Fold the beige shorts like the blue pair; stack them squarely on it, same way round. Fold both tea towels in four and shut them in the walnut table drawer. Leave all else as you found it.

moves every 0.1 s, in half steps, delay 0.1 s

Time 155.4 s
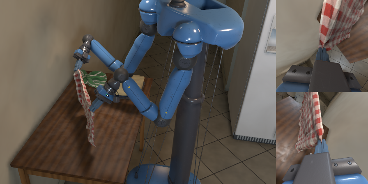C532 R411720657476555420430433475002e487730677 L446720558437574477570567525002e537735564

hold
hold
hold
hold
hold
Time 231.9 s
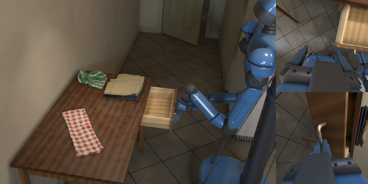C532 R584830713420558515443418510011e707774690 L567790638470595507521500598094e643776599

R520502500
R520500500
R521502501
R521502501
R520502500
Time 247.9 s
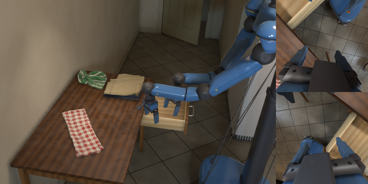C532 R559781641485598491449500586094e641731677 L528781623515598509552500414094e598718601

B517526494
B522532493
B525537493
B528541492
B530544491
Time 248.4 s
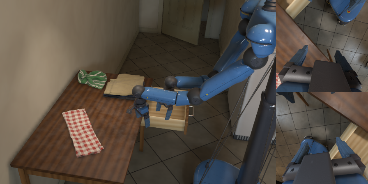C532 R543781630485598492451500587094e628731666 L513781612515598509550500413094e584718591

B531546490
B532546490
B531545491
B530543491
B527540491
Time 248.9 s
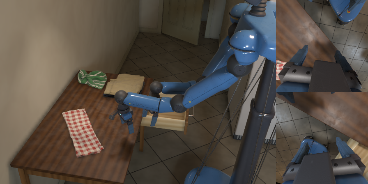C532 R520781614485599492454500589094e607731647 L489781598516598508546500411094e560718573

B524535492
B520530494
B516524496
B511517497
B506509498
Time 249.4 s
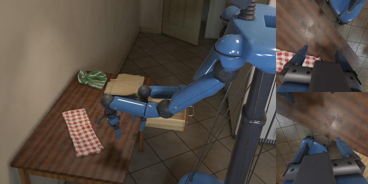C532 R505782604485599493456500590094e591731633 L473782588516598508544500410094e541718561

B503503499
B503501499
B506501499
B509502498
B513503498
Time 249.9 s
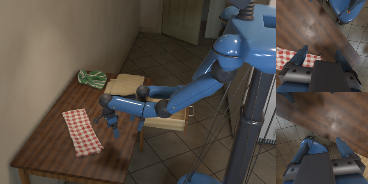C532 R503781604484598493457500590094e588731632 L471781589516598508544500410094e538718560

B517504497
B520504497
R498500501 B522504496
B524505496
B526505495
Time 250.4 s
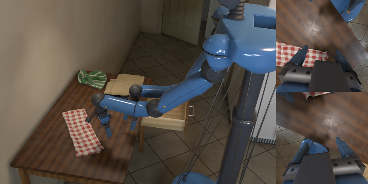C532 R491781607484599493458500591094e578731634 L460781591516598508543500410094e528718562

B528506495
B530506495
B532506495
B533506494
B533507494
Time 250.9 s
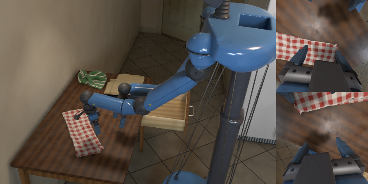C532 R475781611484599493459500591094e563731637 L443781597516598507541500409094e511718566

B533507494
B533506494
B533506495
B532506495
B530506495
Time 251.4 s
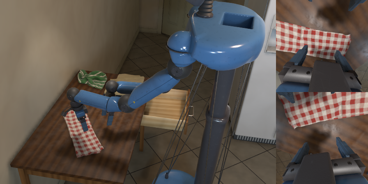C532 R457781617484599493462500592094e545731640 L424781603516598507539500408094e492718571

B529506495
B527505495
B525505495
B522504496
B519504497
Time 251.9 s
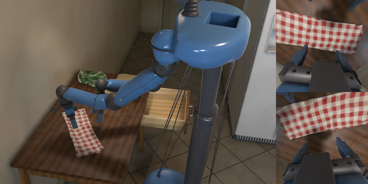C532 R442781622484599494463500593094e530731644 L409781609517598507537500407094e475718576

B517503497
B514503497
B510502498
B506502499
B503501500
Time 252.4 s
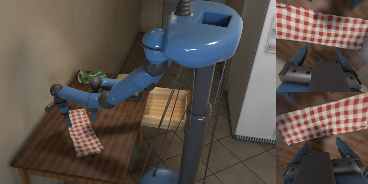C532 R434782625484599494464500593094e522731646 L401782612517598506536500407094e466718578

hold
hold
hold
hold
hold
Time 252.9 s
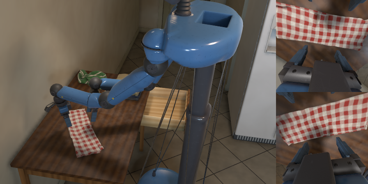C532 R434781625484599494464500593094e521731646 L401781612516598506536500407094e466718578

R494510499 L502510503
R489522499 L508522507498500501500
R484536499500500497500 L512536509500500503500
R483546498502500496500 L511546511498500504500
R483548498 L510550510498500504500
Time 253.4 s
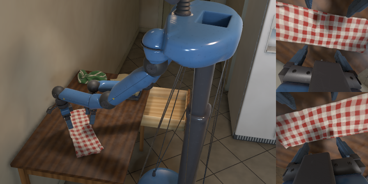C532 R431788625486599494464500593094e518730645 L403787613515599506536500407094e467719579

R488550497500498497500 L509550508
R492550499500498497500 L508552504500500503500
R494548499502500499500 L504550502498500504500
R497540500502500499500 L503540500
R499528498 L501528502500498503500
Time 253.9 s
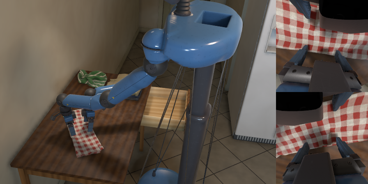C532 R428801624488599495464500593094e512726644 L405801615513599504536500407094e467718581

R502514499 L500514500
hold
hold
hold
R500500500
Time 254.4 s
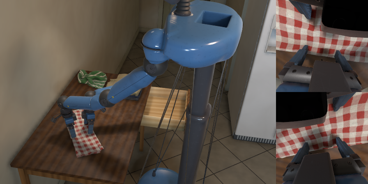C532 R428804624488599495463500593094e510724643 L405805615512599504537500407094e466717581

hold
L500500500
R500502500 L500502500
R500504500 L501504502
R500504500 L501504502
L500502500
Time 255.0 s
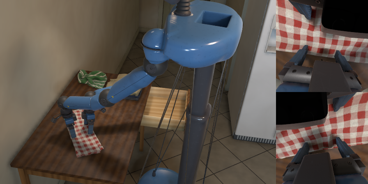C532 R428805624488599495463500593094e510724643 L405805615512599504537500407094e466717582

R500502500 L500502500
R500504500
L500502500
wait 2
L500504500
R500506500 L500506500
hold
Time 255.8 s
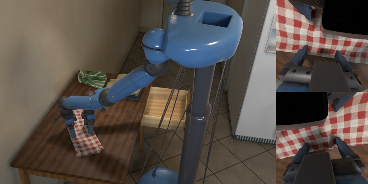C532 R428805624488599495463500593094e510724643 L405806615511599504537500407094e465717582

hold
R500508500
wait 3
R501508502502500499490 L500504500500500500490
R500508500502500499490 L500504500500500500490
R500508500500500500490 L500506500500502500490
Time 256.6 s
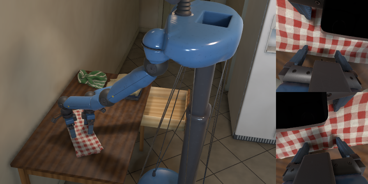C532 R428805624489599496463500593094e509724643 L405806615511599504537500407094e465717582

R501508502500500500490
R501508502500500500490 L502506499500500497490
R501508502500500500490 L502506499500500497490
R501508502500500500490 L502506499500500500490
R501508502500500500490 L502506499500500500490
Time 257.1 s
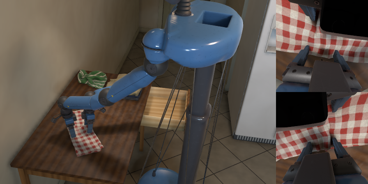C532 R428805624488599495463500593065e509723643 L405806615511599504536500407080e465716582

L502506499499500498490
L500506500500500497490
L500506500502500499490
L502506499
L502506499500500500497
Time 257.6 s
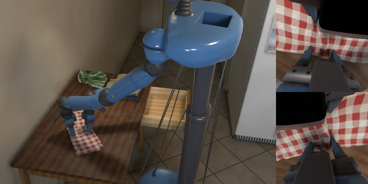C532 R428805624488599495463500593061e509723643 L405806615511599505536500407065e465716582

hold
R503510500
hold
R503508500 L503508500
hold
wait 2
